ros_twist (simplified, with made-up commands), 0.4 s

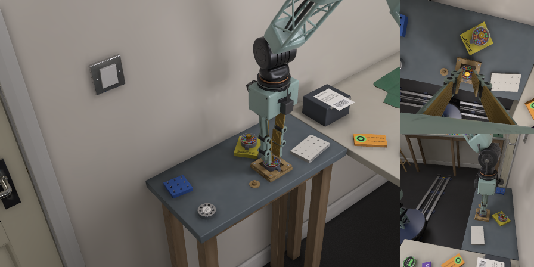R 890 -144 66, 0 0 -100, 7 -100 0, 31. Camera 70 636 990, 67 -43 -60, -58 -81 -7

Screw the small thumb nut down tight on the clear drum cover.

twist: {linear: {x: -0.001, y: -0.001, z: 0.141}, angular: {x: 0.00, y: 0.00, z: -0.01}}
gripper: {position: 0.070}
